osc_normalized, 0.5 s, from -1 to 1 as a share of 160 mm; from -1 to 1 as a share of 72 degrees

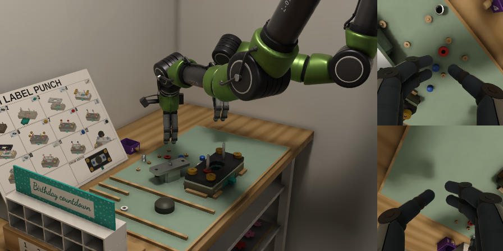R 525 -232 111, 0 1 -100, -65 76 0, 15, tips 0 -17 145, 12 15 146, -12 16 146. L 594 -51 84, -1 0 -100, 64 -77 -1, 22, tips 0 20 146, 12 -19 147, -12 -19 147. Base. Camera -110 1019 630, 48 -80 -37, -85 -52 2

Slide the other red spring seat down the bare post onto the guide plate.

[0.000, 0.000, 0.000, 0.000, 0.000, 0.000, 0.75, 0.000, 0.000, 0.000, 0.000, 0.000, 0.000, 0.000, 0.000, 0.000, 0.007, -0.003, -0.102, 0.002, -0.003, 0.000, 0.65, 0.000, 0.000, 0.000, 0.000, 0.000, 0.000, 0.000, 0.000, 0.000, 0.000, 0.000, 0.000]
